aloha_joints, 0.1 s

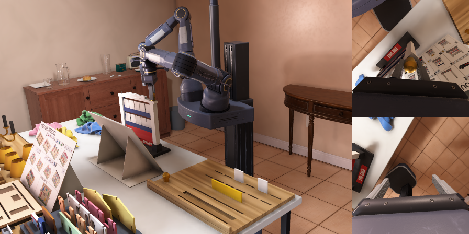R joints 4 -6 -30 120 -24 56 10, 269 -412 297, 0 0 -100, -52 -85 0, 110. L joints 27 57 85 109 116 -95 -130, 381 79 315, 1 0 -100, 47 88 0, 31. Torso joints 588. Base. Camera 865 1778 737, -32 -90 -29, -93 35 -7
[0.463, 0.991, 1.489, 1.909, 2.025, -1.663, -2.268, 0.28, 0.062, -0.097, -0.522, 2.089, -0.412, 0.974, 0.171, 1.00, 0.588, 0.000, 0.000, 0.000]

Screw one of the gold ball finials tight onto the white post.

[0.460, 0.977, 1.475, 1.909, 2.034, -1.649, -2.191, 0.38, 0.062, -0.097, -0.522, 2.089, -0.411, 0.975, 0.171, 1.00, 0.588, 0.000, 0.000, 0.000]
